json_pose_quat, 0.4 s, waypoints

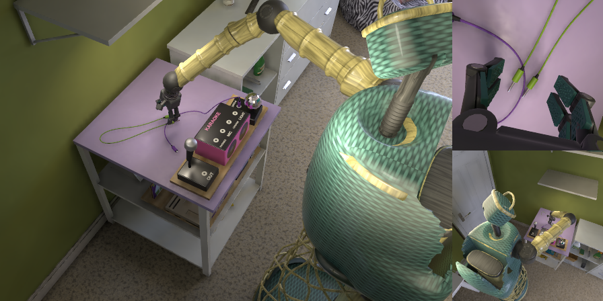R 931 -226 90, 27 -3 -96, 91 -33 26, 78. Base. Camera 51 759 1496, 31 -53 -79, -85 -52 2
{"arm": {"position": [0.931, -0.226, 0.090], "rotation": [0.088, 0.810, 0.571, 0.103], "gripper": 0.078}, "base": [0.000, 0.000, 0.000]}

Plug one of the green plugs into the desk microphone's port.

{"arm": {"position": [0.937, -0.221, 0.069], "rotation": [0.060, 0.897, 0.436, 0.032]}}
